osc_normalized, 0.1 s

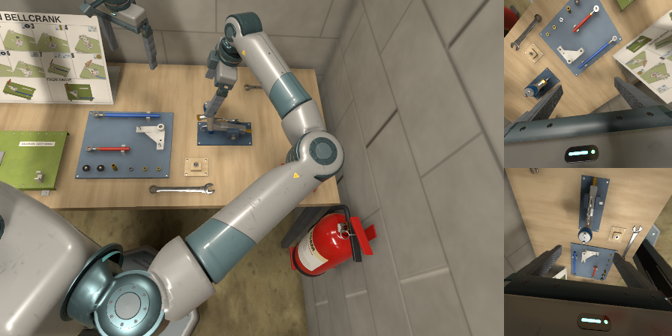R 638 -39 247, -10 31 -95, -87 -49 -7, 128. L 620 209 282, 0 0 -100, 0 100 0, 128. Base. Camera 104 -372 993, 45 13 -88, 46 -88 10

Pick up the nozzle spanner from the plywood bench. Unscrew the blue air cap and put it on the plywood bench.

[0.013, 0.019, -0.004, -0.065, 0.010, -0.085, -1.00, 0.000, 0.000, 0.000, 0.000, 0.000, 0.000, -1.00, 0.000, 0.000, 0.000]
